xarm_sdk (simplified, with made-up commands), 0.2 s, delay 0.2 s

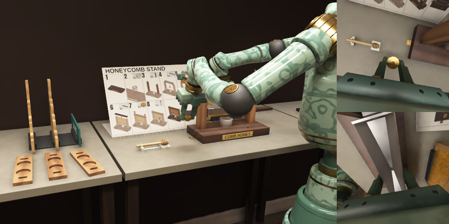R 476 -30 117, -13 -23 -97, 87 -50 0, 51. L 506 246 133, 29 -17 -94, -51 -86 0, 31. Base. Camera -179 1292 509, 57 -77 -28, -80 -60 2
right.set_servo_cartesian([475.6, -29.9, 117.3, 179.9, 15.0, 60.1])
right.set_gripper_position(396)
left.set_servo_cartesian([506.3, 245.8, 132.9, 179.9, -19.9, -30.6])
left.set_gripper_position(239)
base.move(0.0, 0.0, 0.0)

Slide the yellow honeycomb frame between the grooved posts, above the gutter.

right.set_servo_cartesian([475.4, -30.3, 115.8, 180.1, 15.6, 60.1])
right.set_gripper_position(558)
left.set_servo_cartesian([506.2, 245.7, 133.2, 179.9, -19.9, -30.4])
left.set_gripper_position(163)
base.move(0.0, 0.1, 0.0)
